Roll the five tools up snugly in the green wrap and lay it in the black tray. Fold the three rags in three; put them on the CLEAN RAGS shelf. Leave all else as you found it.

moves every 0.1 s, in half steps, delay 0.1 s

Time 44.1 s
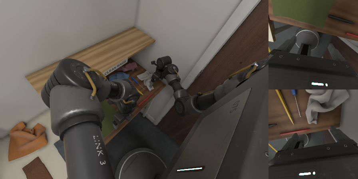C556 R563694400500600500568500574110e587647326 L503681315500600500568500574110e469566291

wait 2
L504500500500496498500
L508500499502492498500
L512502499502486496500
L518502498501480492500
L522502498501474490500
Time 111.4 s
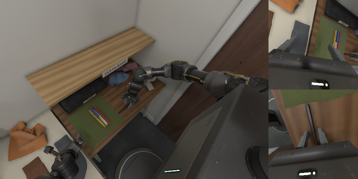C556 R511717357484597482427500569033e580631376 L435691284472579555566474571110e442639181

hold
R500502500
hold
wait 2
R500500500500500500467
hold
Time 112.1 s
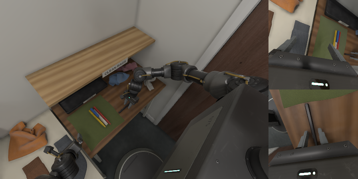C556 R511718357484597482427500569033e580632376 L435691284472579555566474571110e442639181

hold
hold
hold
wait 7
R500480500500504500500
R496462498500510500500
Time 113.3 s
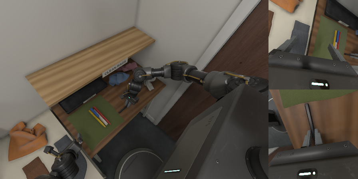C556 R511718357484597482428500569012e580631376 L435692284472579555566474571110e442639181

R487450495500518500500
R479450488500526500500
R472462483500532500500
R468478481500534500500
R466490479500536500500
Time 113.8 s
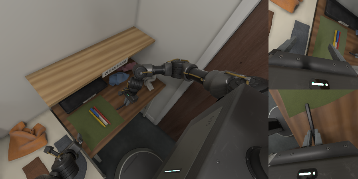C556 R507708356481597486441500581012e579629377 L435691284472579555566474571110e442639181

R466496479500536500500
R464498480500534500500
R464498480500534500500
R464498478500534500500
R466500477500534500500
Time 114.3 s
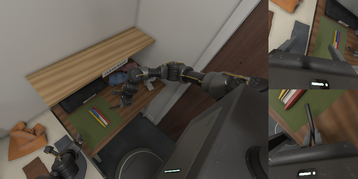C556 R498706351477597492468500595012e572632373 L435691284472579555566474571110e442639181

R466500479500534500500
R464500480500536500500
R464498478500536502500
R464498478500536502500e458496480
R464498480500534500500e452486485
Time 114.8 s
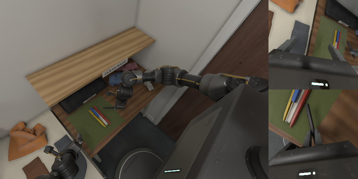C556 R489706345476597499498500600012e563635367 L435691284472579555566474571110e442639181

R464496480500534500500e452488481
R464498480500534500500
R466498477500534500500
R464498480500534500500
R466498479502534500500
